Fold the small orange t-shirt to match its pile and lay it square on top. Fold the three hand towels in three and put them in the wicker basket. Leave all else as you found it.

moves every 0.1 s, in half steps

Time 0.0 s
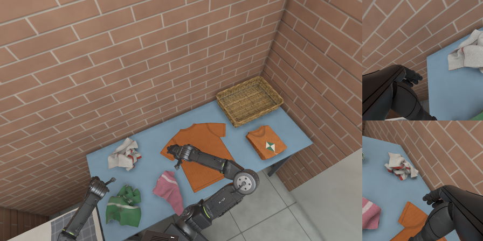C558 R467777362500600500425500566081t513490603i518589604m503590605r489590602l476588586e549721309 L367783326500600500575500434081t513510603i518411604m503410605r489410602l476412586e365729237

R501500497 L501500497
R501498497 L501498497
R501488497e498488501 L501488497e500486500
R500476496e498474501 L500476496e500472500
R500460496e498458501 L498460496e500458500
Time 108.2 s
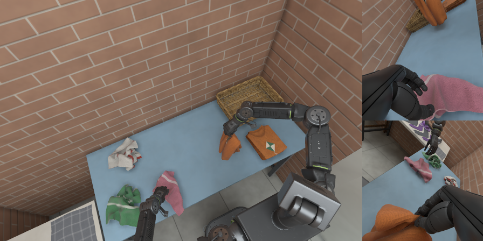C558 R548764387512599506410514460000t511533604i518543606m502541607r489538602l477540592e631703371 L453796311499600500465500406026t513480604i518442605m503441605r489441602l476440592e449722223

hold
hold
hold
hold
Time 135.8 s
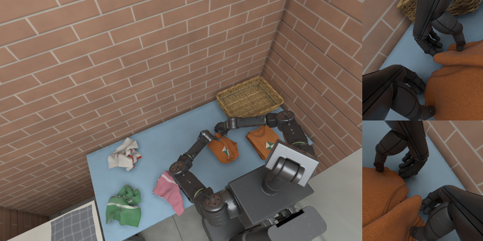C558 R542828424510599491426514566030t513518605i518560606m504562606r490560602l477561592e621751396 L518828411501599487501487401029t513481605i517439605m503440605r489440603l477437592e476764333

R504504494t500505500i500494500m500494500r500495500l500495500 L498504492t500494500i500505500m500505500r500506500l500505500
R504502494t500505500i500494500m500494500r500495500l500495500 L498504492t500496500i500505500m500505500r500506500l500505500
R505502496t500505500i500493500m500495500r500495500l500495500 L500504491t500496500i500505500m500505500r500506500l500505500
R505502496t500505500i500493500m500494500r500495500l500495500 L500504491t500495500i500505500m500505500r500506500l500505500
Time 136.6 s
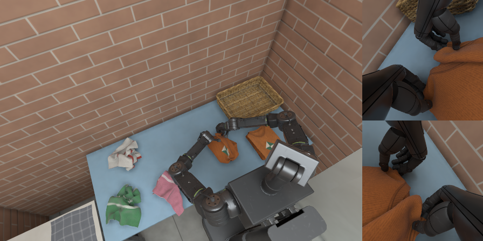C558 R543828422511599491426514565007t513527605i518546606m504548606r490548602l477549592e623751396 L518828410501599486501486401007t513471605i517451606m503452605r489455602l477450592e475765332

Rt500507500i500492498m500495500r500495500l500495500 L498506496t500494500i500506500m500505500r500506500l500505500
Rt500505499m500495500r500495500l500495500 Lt500492499i500507499m500506500r500505500l500506500
R501506497t500502499m500495500r500495500l500495500 L499506498t500491499i500507498m500506500l500506500
Ri499498500m500495500r500495500l500495500 Lt500496499i500507498m500506500l500506500
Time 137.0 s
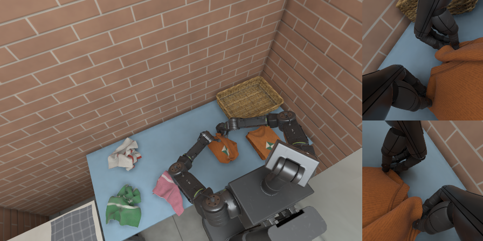C558 R543828422511599491426514565002t513528606i519543606m504542606r489542602l476543592e623751396 L518828409501599486501486401000t513469606i518456606m503457606r489461602l476457592e475765332

Rt501520493i498491496m500497498r500496500 Lt500486496i499507498m501503498
Rt504535484i497483492m500494495 Lt502470487i498516493m501507495
Rt506544474i497478488m501492493 Lt505457476i497522488m501509493
Lt506455472i497525487m501511494
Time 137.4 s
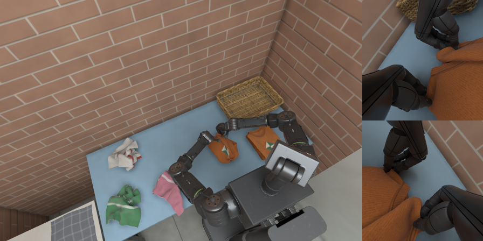C558 R543828422511599491426514565000t512531605i518541605m502540604r489539602l476540592e623751396 L518828409501599486501486401000t513467606i518457606m503460604r489462602l476460592e475765332

Rm502492495
Ri497477487 Lm500509495
Rt507540475
hold
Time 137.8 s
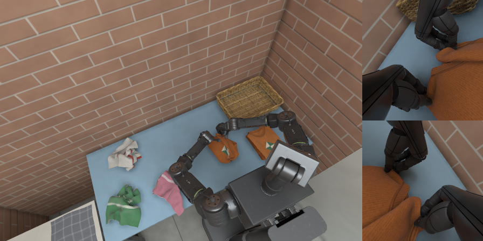C558 R543828422511599491426514565000t512533604i518542605m503541604r489539602l476540592e623751396 L518828410501599486501486401000t513467606i518457606m504462604r489462602l476460592e475765332

R502496499m501490495 L498498496
R506482499503500501500 L494484492503500501500
R514460496504502505500 L488462488507498501500
R519436493506504508500 L483436483512496501500
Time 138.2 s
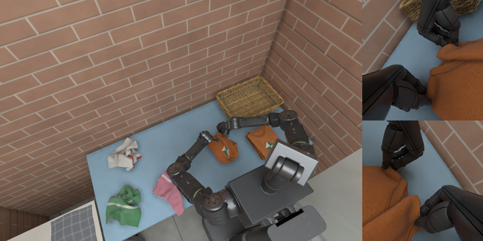C558 R544824422509599492426512566000t512533604i518542606m503541605r489539602l476540592e625750396 L517824409500599488502488401000t513467606i518457606m504462604r489462602l476460592e473764331

R520420491509504509500 L481418478513496500500
R520412491510504511500 L476412478513496500500
R515412495511504510500 L472412478516496501500
R512414497510506513500e541464498 L471414480516494501500e453466476
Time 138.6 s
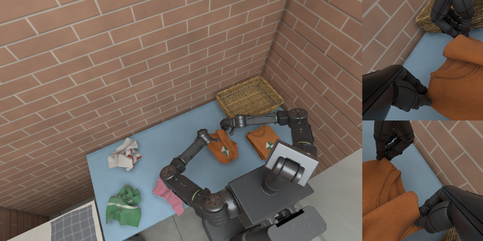C558 R547809422503600498427503569000t512533604i518542606m503541605r489539602l476540592e634745395 L513809406500600497504497400000t513467606i518457606m504462604r489462602l476460592e465760327

R508414498513506514500e539462497 L469414481518494500500
R507414497514506516500 L466412480521494501500
R505414497516506515500 L466412479523494502500
R505414497517506517500 L467414478523494502500
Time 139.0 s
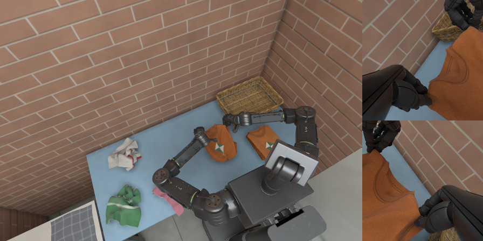C558 R548794422494600507430491571000t512533604i518542606m503541605r489539602l476540592e641739394 L507794403499600510508510401000t513467606i518457606m504463604r489462602l476460592e458755321

R505414497517506517500 L468414480523494502500
R503414496517506517500 L469416481523494502500
R499416498517506517500 L471414485523494502500
R496414500516504515500 L473414489521496503500e473464480
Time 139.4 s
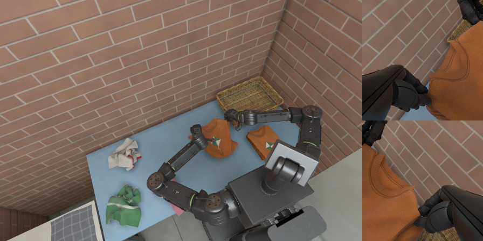C558 R548779422485597517434477572000t512533604i518542606m503541605r489538602l476540592e646736393 L502779401497597523511523403000t513466606i518456606m504464603r489462602l476460592e452751315

R488412503517504517500 L471412494521496503500
R485412505516504515500e498472505 L469412499521496503500
R479414508518504514500e491474509 L467412505523496502500
R474412510518502514500e485474511 L468412508523496502500
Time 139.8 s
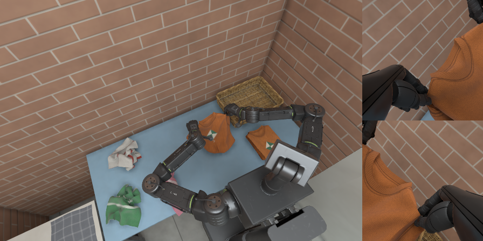C558 R545763424477594527438465570000t512533604i518542606m503542605r489538602l476540592e646732393 L497763401495593536513536408000t513466606i518456606m504464603r489462602l476460592e448745312

R471414514518502516500e479476512 L468414511521496503500
R470414516518502516500 L469414514521498503500
R471414518518504516500 L468414517522498505500
R471414518517504517500 L469414519524498504500
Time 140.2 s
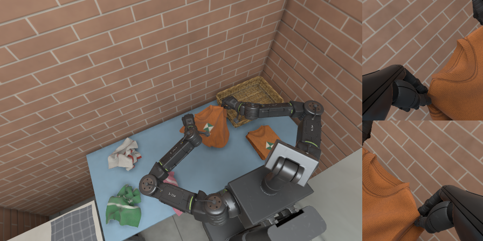C558 R540748427470588537443452567000t512533604i518543606m503542605r489538602l476540592e643728395 L491748405492588547514548413000t513465605i518456606m504464603r489462602l476460592e446740311

R472416520516504515500 L469416519524496504500
R473418522518504514500 L470418521521496503500
R472420524518504514500 L469418523521496503500e496472506
R473420526518504516500 L470420525522496505500e497470508
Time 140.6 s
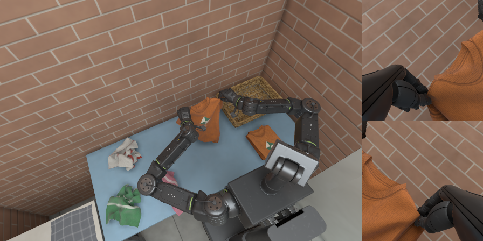C558 R534734432464581545449442563000t512534604i518543606m503542605r489538602l476540592e639726397 L486734409490581558514558420000t513465605i518456606m504464603r489462602l476460592e445737311

R472420531518504516500 L469420528522496505500
R471422533518504514500e467476513 L469422532522496505500
R470424534518504514500e466478512 L470426534521496503500
R471430533517504512500e465476510 L471430533521496503500
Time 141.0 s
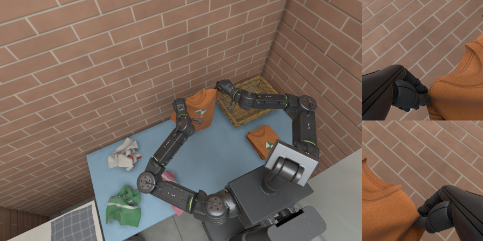C558 R529720438458573554455432558000t512534604i518543606m503542605r489538602l476540592e633722399 L480720416486573567514568428000t513465605i518456606m504464603r489462602l476460592e445732313

R476440529514504511500 L476440529520496504500
R481454525513502509500 L482452522515496504500
R487468515 L489468514510498502500
R494484507
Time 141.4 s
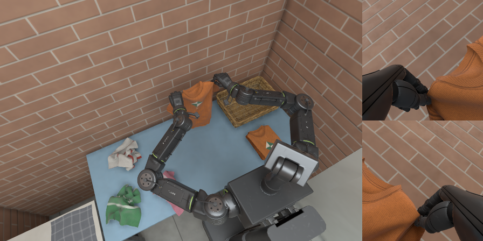C558 R526712443456568559459426554000t512534604i518543606m503542605r489538602l476540592e629720400 L477712420484568572515574434000t513465605i518456606m504464603r489462602l476460592e446731316

Rm501489494
R501500497501502502500
hold
hold
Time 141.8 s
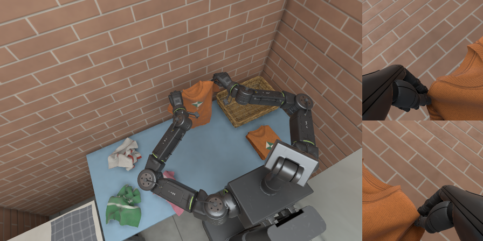C558 R526712443456567560460426554000t512534604i518542606m504542605r489538602l476540592e628720400 L477712420484567572515574435000t513465605i518456606m504464603r489462602l476460592e446731316

hold
hold
hold
hold
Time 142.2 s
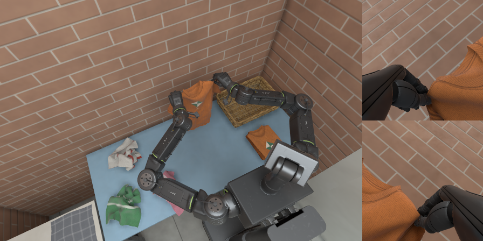C558 R526712443456567560460426554000t512534604i518542606m504542605r489538602l476540592e628720400 L477712420484567572515574435000t513465605i518455606m504464603r489462602l476460592e446731316

R503502496
hold
hold
hold
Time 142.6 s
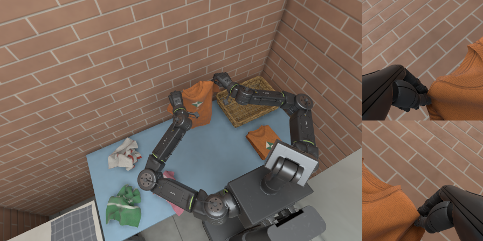C558 R526712443456567560460426554000t512534604i518542606m504542605r489538602l476540592e628720400 L477712420484567572515574435000t513465605i518455606m504464603r489462602l476460592e446731316

hold
hold
hold
hold
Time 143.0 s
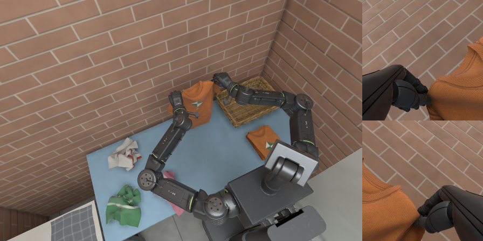C558 R526712443456567560460426554000t512534604i518542606m504542605r489538602l476540592e628720400 L477712420484567572515574435000t513465605i518455606m504464603r489462602l476460592e446731316

hold
hold
hold
hold
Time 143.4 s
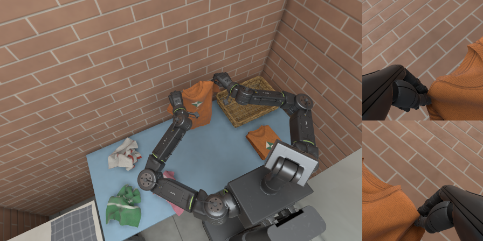C558 R526712443456567560460426554000t512534604i518542606m504542605r489538602l476540592e628720400 L477712420484567572515574435000t513465605i518455606m504464603r489462602l476460592e446731316

hold
hold
hold
hold
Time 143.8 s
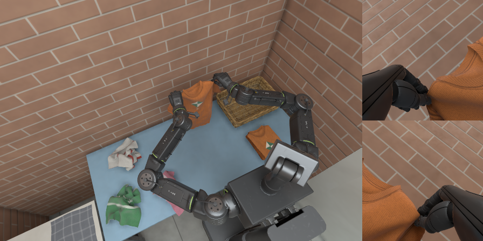C558 R526712443456567560460426554000t512534604i518542606m504542605r489538602l476540592e628720400 L477712420484567572515574435000t513465605i518455606m504464603r489462602l476460592e446731316

hold
hold
hold
hold
